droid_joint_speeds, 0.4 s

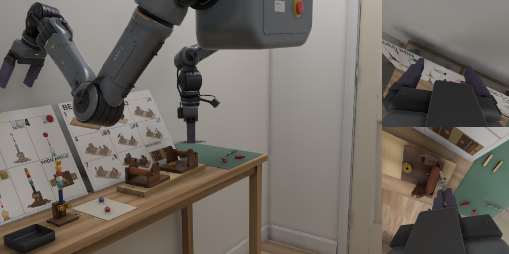R joints 73 45 -106 109 -66 -20 113, 379 -220 103, 0 1 -100, 61 -79 0, 9. L joints 29 13 -11 104 6 -104 16, 614 291 344, 48 21 -85, 26 -96 -9, 94. Torso joints 626. Base. Camera -584 1007 464, 61 -77 -20, -79 -61 -2

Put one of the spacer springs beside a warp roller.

[0.04, -0.20, 0.09, 0.05, -0.19, 0.02, 1.00, 1.00, 0.01, 0.00, 0.00, 0.00, 0.00, -0.01, 0.00, 0.00, -0.004, 0.000, 0.000, 0.000]
